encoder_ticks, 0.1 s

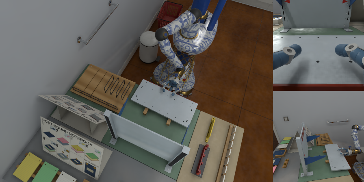R joints 30 83 40 116 -17 -92 78, 645 47 32, 100 -4 -1, -4 -86 -50, 61, tips 0 -39 147, 34 19 147, -33 20 147. Torso joints 533. Base. Camera 1342 111 1264, -44 -20 -88, -43 90 1
2394,2998,2499,3362,1855,1002,2933,61,0,-39,147,34,19,147,-33,20,147,533,0,0,2048

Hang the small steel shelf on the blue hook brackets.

2394,2999,2499,3361,1855,1002,2934,58,0,-36,147,31,17,147,-30,18,147,533,0,0,2048
